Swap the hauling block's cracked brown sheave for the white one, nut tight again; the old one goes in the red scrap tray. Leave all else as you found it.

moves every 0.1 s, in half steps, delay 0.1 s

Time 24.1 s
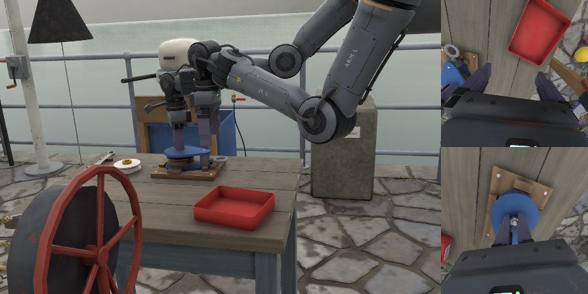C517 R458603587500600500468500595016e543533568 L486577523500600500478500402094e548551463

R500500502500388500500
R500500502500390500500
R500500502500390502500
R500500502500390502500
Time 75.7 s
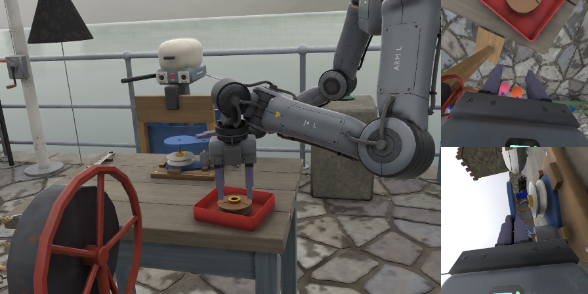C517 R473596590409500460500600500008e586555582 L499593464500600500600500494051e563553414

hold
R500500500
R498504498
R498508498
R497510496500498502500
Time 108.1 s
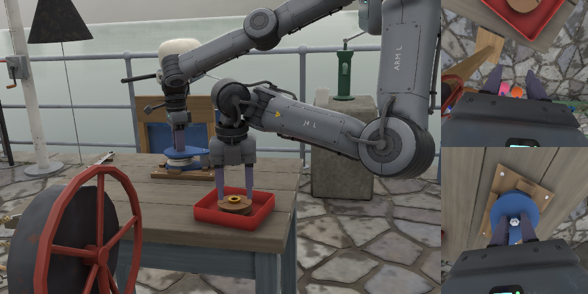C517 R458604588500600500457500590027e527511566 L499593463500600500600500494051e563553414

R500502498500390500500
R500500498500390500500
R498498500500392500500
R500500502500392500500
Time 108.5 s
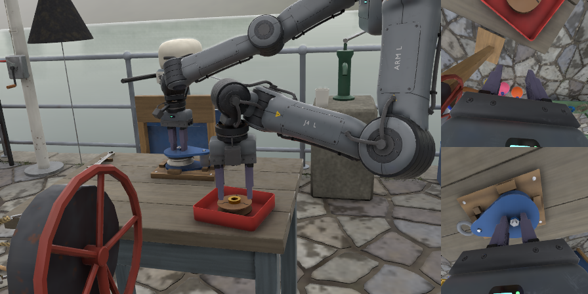C517 R458604587500600500404500528027e530515564 L499593463500600500600500494051e563553414

R502502502500390500500
R502502500500390500500
R500500500500392500500
R498500500500392500500
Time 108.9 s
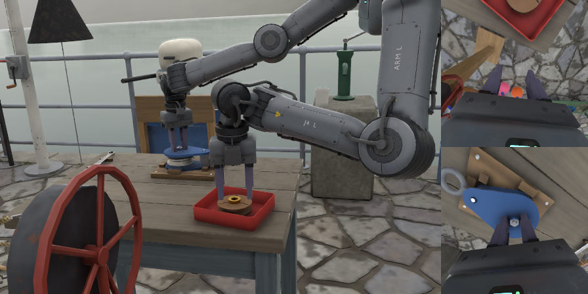C517 R458604587500600500415500448027e533521563 L499593463500600500600500494051e564553414

R500500500500390500500
R500500500500392500500
R500502502500392500500
R500500500498390500500
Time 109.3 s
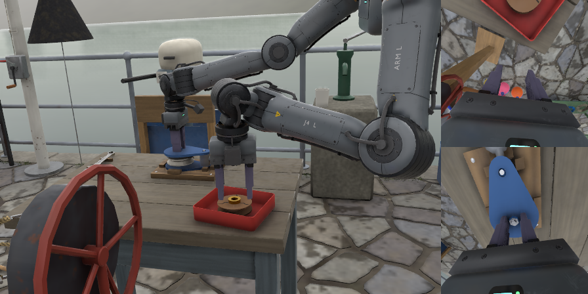C517 R458604587500600500482500402027e538527565 L499593463500600500600500494051e564553414

R500500500498392500500
R500500500500392502500
R500500502500392502500
R500500500500392500500
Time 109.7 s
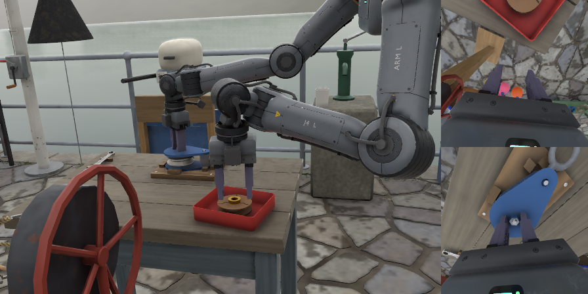C517 R458604587500600500561500421027e544534569 L499593463500600500600500494051e564553414

R500500500500392500500
R500500500498392500500
R500502500498392500500
R498500500500392500500
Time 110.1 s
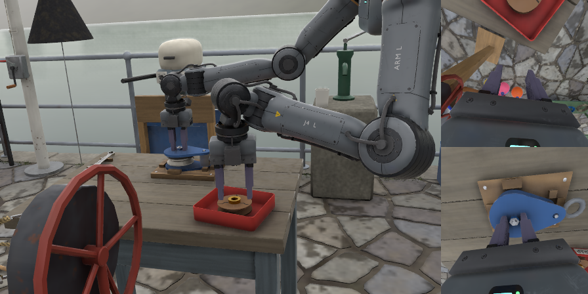C517 R458604587500600500600500492027e546536573 L499593463500600500600500494051e564553414

R498500500500392500500
R500500500498392500500e494492517
R500498500498392500500
R500500498500392500500
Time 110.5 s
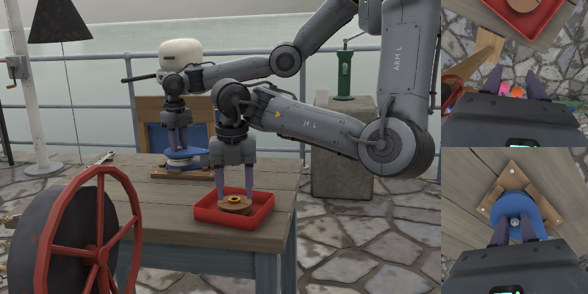C517 R458604587500600500572500569027e545534577 L499593464500600500600500494051e564553414

R500498500500400502500
R500500500498438500500
hold
R500500500500498500500
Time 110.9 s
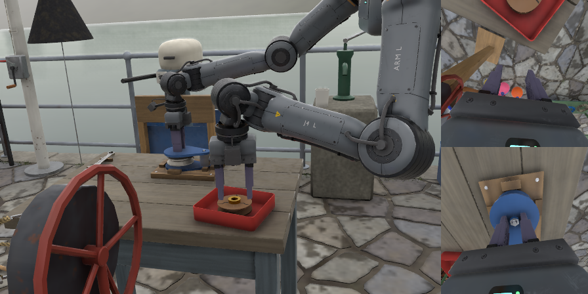C517 R458604588500600500522500598027e543530581 L499593463500600500600500494051e563553414

R500500500500500500473
hold
hold
hold
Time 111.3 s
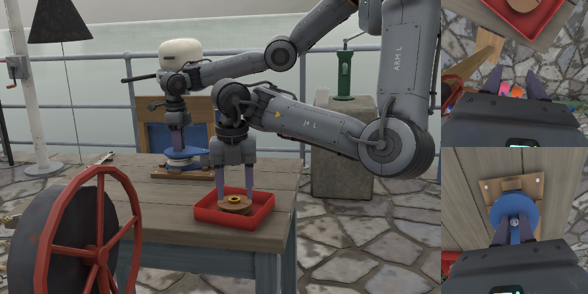C517 R458604588500600500521500598017e542530581 L499593463500600500600500494051e563553414

hold
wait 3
R500500498500544500500
R500500498500590500500
R500500498500604500500
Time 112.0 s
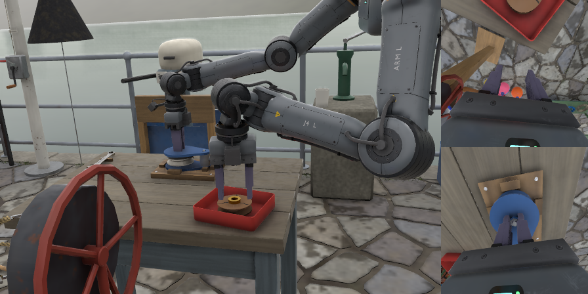C517 R458604588500600500534500594016e543530581 L499593464500600500600500494051e563553414

R500500498500604500500
R500500498500604500500
R500500498500606500500
R500500498500606500500
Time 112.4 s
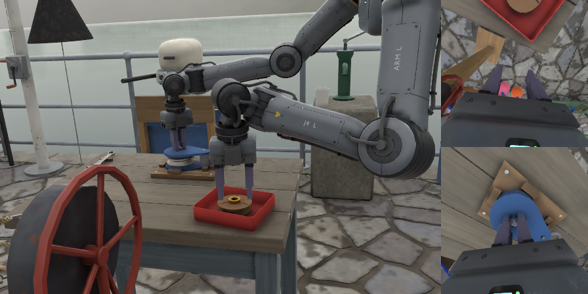C517 R458604588500600500591500542016e546534576 L499593463500600500600500494051e563553414

R500500498500606500500
R500500498500604500500e497500476
R500500498500604500500
R500500498500606500500
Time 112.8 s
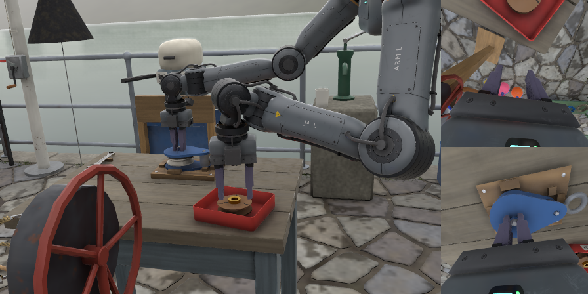C517 R458604588500600500593500464016e546536572 L499593463500600500600500494051e563553414

R498500498500606500500
R498500498500606500500
R498500498500606500500
R498500498500606500500
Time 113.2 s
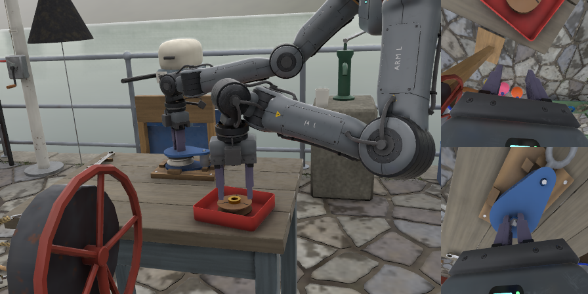C517 R458604588500600500539500408016e543533568 L499593463500600500600500494051e563553414

R498500498500604500500
R498500500500604500500e469466484
R498500500500606500500
R498500500500606500500
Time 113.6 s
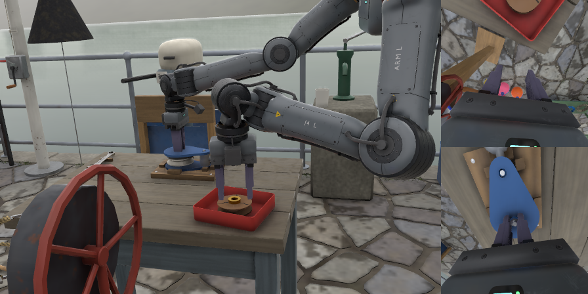C517 R458604587500600500462500408016e538527565 L499593463500600500600500494051e563553414

R498500500500606500500
R498500500500606500500
R500500500500604500500
R500500500500604500500
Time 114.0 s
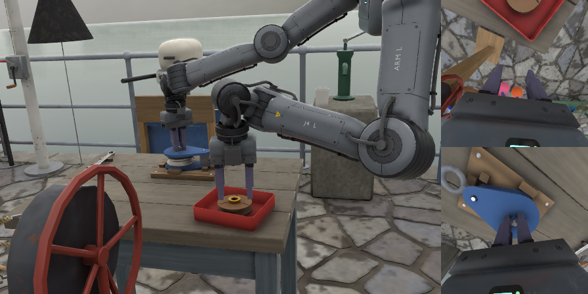C517 R458604587500600500407500464016e533520563 L499593463500600500600500494051e563553414

R500500500500606500500
R500500500500606500500
R500500500500604500500
R500500500500604500500
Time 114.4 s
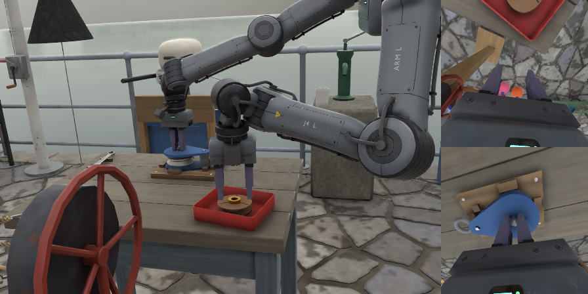C517 R458604587500600500409500542016e529515564 L499593463500600500600500494051e563553414

R500500500500604500500
R500500500500604500500
R500500500500604500500
R500500500500604500500
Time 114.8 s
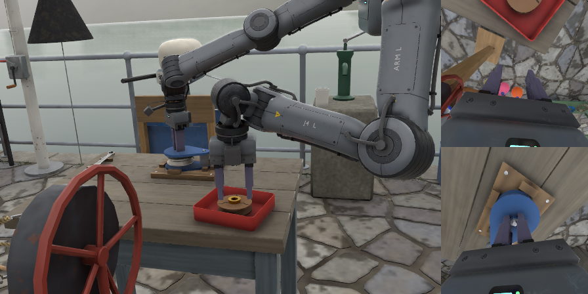C517 R458604588500600500466500594016e527511566 L499593463500600500600500494051e563553414

R500502500500598500500e502502498
R500502500500562500500
hold
hold
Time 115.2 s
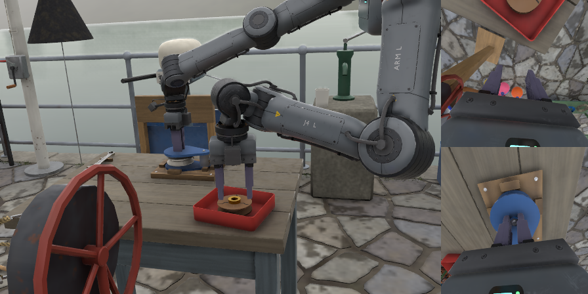C517 R458604588500600500529500596016e527510567 L499593463500600500600500494051e563553414

hold
hold
R500500500500500500500
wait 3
R500500500500500500514
hold
hold
